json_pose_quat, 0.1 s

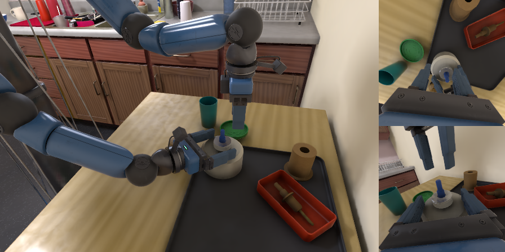R 646 91 91, 55 83 -10, 84 -55 0, 90. L 678 131 161, 1 0 -100, 35 -94 0, 54. Base. Camera 820 -355 512, -41 69 -60, 88 47 -6
{"right": {"position": [0.646, 0.091, 0.091], "rotation": [0.318, -0.653, -0.353, -0.590], "gripper": 0.090}, "left": {"position": [0.678, 0.131, 0.161], "rotation": [0.001, 0.984, 0.180, 0.004], "gripper": 0.054}, "base": [0.000, 0.000, 0.000]}

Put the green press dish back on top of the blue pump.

{"right": {"position": [0.644, 0.091, 0.075], "rotation": [0.311, -0.665, -0.359, -0.577]}, "left": {"position": [0.666, 0.173, 0.131], "rotation": [0.001, 0.934, 0.356, 0.000]}}
